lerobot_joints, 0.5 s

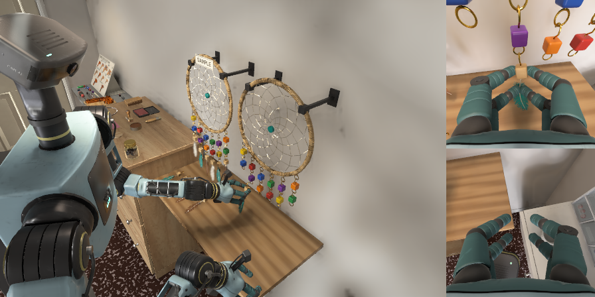R joints -6 40 -26 133 10 -70 125, 436 -175 162, 63 12 -77, 19 -98 0, 29, tips 19 -22 131, 19 23 131, -19 22 131, -19 -22 131. L joints -4 14 -25 107 -38 -50 146, 547 196 150, 89 19 -42, 22 -98 0, 12, tips 19 15 130, 19 -13 130, -19 -8 128, -19 6 128. Torso joints 866. Base. Camera 269 -566 874, 21 82 -54, 97 -25 -1
{"right_j1.pos": -6.5, "right_j2.pos": 40.1, "right_j3.pos": -26.3, "right_j4.pos": 132.6, "right_j5.pos": 10.1, "right_j6.pos": -70.0, "right_j7.pos": 125.2, "right_grip.pos": 26, "right_thumb_x.pos": 19.0, "right_thumb_y.pos": -22.2, "right_thumb_z.pos": 131.5, "right_index_x.pos": 18.6, "right_index_y.pos": 22.7, "right_index_z.pos": 130.6, "right_middle_x.pos": -18.6, "right_middle_y.pos": 22.1, "right_middle_z.pos": 131.1, "right_ring_x.pos": -18.6, "right_ring_y.pos": -22.3, "right_ring_z.pos": 131.1, "left_j1.pos": -4.1, "left_j2.pos": 13.8, "left_j3.pos": -24.7, "left_j4.pos": 106.8, "left_j5.pos": -38.3, "left_j6.pos": -50.2, "left_j7.pos": 146.1, "left_grip.pos": 11, "left_thumb_x.pos": 18.6, "left_thumb_y.pos": 15.4, "left_thumb_z.pos": 129.6, "left_index_x.pos": 18.6, "left_index_y.pos": -13.1, "left_index_z.pos": 130.1, "left_middle_x.pos": -18.6, "left_middle_y.pos": -7.6, "left_middle_z.pos": 128.1, "left_ring_x.pos": -18.6, "left_ring_y.pos": 6.1, "left_ring_z.pos": 127.9, "t1.pos": 865.8, "forward.pos": 0.0, "left.pos": 0.0, "turn_left.pos": 0.0}

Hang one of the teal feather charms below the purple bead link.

{"right_j1.pos": -6.5, "right_j2.pos": 40.1, "right_j3.pos": -26.3, "right_j4.pos": 132.7, "right_j5.pos": 10.1, "right_j6.pos": -70.0, "right_j7.pos": 125.2, "right_grip.pos": 26, "right_thumb_x.pos": 19.0, "right_thumb_y.pos": -22.2, "right_thumb_z.pos": 131.5, "right_index_x.pos": 18.6, "right_index_y.pos": 22.8, "right_index_z.pos": 130.5, "right_middle_x.pos": -18.6, "right_middle_y.pos": 22.4, "right_middle_z.pos": 131.2, "right_ring_x.pos": -18.6, "right_ring_y.pos": -22.0, "right_ring_z.pos": 131.3, "left_j1.pos": -1.9, "left_j2.pos": 13.2, "left_j3.pos": -24.1, "left_j4.pos": 103.3, "left_j5.pos": -37.8, "left_j6.pos": -48.5, "left_j7.pos": 146.2, "left_grip.pos": 0, "left_thumb_x.pos": 18.6, "left_thumb_y.pos": 2.4, "left_thumb_z.pos": 124.5, "left_index_x.pos": 18.6, "left_index_y.pos": 9.9, "left_index_z.pos": 117.1, "left_middle_x.pos": -18.6, "left_middle_y.pos": 3.5, "left_middle_z.pos": 122.3, "left_ring_x.pos": -18.6, "left_ring_y.pos": -5.9, "left_ring_z.pos": 121.8, "t1.pos": 865.8, "forward.pos": 0.0, "left.pos": 0.1, "turn_left.pos": 0.0}
